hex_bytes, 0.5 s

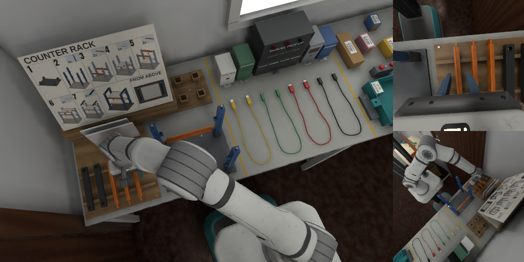R -238 1034 173, 7 97 -23, -96 0 -29, 34. Camera 1894, -1 95 32, 100 1 0

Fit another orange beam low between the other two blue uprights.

7C17FF8F4800800800B0C
